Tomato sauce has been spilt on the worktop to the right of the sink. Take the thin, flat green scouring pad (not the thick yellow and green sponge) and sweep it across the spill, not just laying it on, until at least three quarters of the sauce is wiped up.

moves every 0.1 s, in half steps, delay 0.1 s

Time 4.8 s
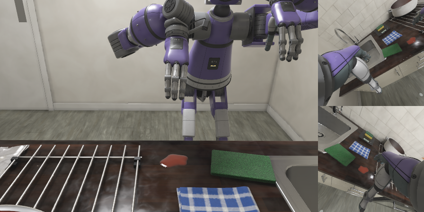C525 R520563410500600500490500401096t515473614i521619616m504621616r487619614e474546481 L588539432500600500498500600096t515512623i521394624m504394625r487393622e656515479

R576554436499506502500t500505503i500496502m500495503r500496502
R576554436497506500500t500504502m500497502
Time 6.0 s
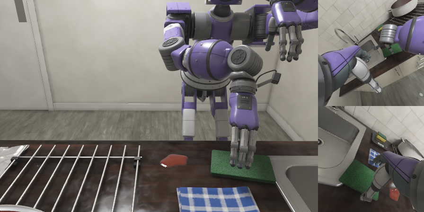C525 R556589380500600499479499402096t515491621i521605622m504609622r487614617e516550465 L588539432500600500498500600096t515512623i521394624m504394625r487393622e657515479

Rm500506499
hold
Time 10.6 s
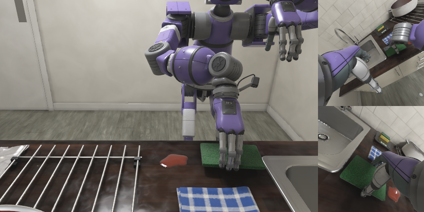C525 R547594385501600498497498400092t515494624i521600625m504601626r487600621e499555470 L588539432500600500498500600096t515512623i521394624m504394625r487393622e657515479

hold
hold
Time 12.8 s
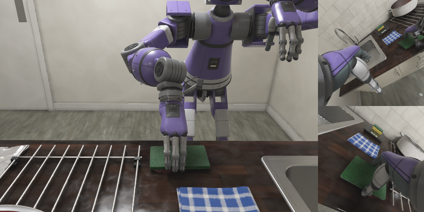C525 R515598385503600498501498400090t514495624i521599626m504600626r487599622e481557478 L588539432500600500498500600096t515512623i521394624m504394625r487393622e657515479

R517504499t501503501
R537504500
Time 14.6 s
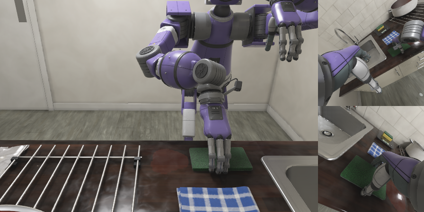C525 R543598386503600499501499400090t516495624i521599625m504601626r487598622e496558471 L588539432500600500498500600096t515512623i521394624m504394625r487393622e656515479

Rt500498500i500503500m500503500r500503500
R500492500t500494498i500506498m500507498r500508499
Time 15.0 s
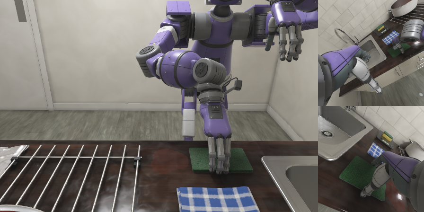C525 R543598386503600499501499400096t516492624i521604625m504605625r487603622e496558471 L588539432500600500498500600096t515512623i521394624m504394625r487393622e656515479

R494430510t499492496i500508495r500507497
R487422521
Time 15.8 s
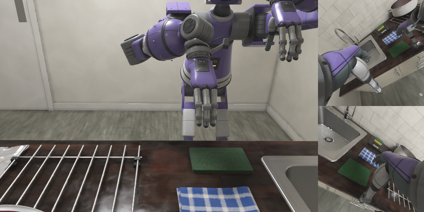C525 R532569402503600498501498400096t515480619i521613620m504614621r487614618e479547478 L588540432500600500498500600096t515512623i521394624m504394625r487393622e657515479

R487484521
R496494507
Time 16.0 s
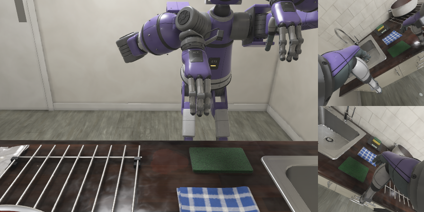C525 R530567404503600498501498400096t515481619i521613620m504614621r487614618e477547479 L588540432500600500498500600096t515512623i521394624m504394625r487393622e657515479

hold
hold
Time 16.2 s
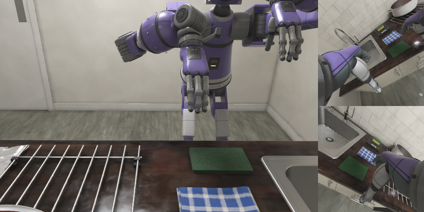C525 R530566405503600498501498400096t515481619i521613620m504614621r487614618e477547479 L588539432500600500498500600096t515512623i521394624m504394625r487393622e657515479

R500500500
hold
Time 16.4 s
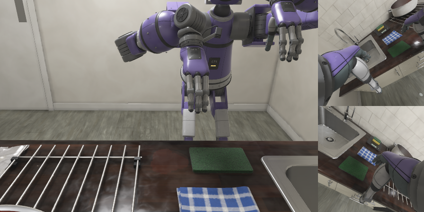C525 R530566405503600499501499400096t515481619i521613620m504614621r487614618e477546479 L588539432500600500498500600096t515512623i521394624m504394625r487393622e657515479

hold
hold
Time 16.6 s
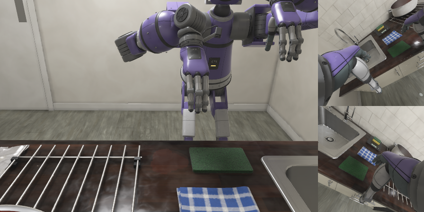C525 R530566405503600499501499400096t515481619i521613620m504614621r487614618e477546479 L588539432500600500498500600096t515512623i521394624m504394625r487393622e657515479

hold
hold
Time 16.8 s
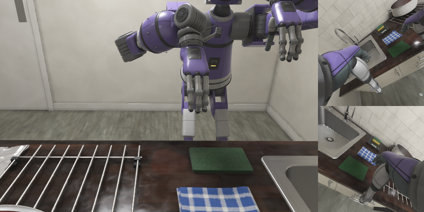C525 R530566405503600499501499400096t515481619i521613620m504614621r487614618e477546479 L588539432500600500498500600096t515512623i521394624m504394625r487393622e657515479

hold
hold
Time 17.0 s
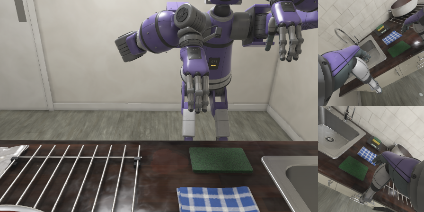C525 R530566405503600499501499400096t515481619i521613620m504614621r487614618e477546479 L588539432500600500498500600096t515512623i521394624m504394625r487393622e657515479

hold
hold
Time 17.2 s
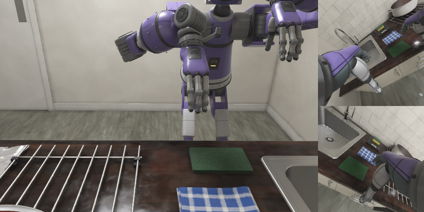C525 R530566405503600499501499400096t515481619i521613620m504614621r487614618e477546479 L588539432500600500498500600096t515512623i521394624m504394625r487393622e657515479

hold
hold
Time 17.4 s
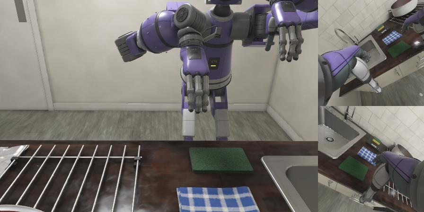C525 R530566405503600499501499400096t515481619i521613620m504614621r487614618e477546479 L588539432500600500498500600096t515512623i521394624m504394625r487393622e657515479

hold
hold
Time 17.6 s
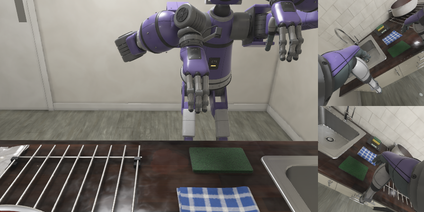C525 R530566405503600499501499400096t515481619i521613620m504614621r487614618e477546479 L588539432500600500498500600096t515512623i521394624m504394625r487393622e657515479

done
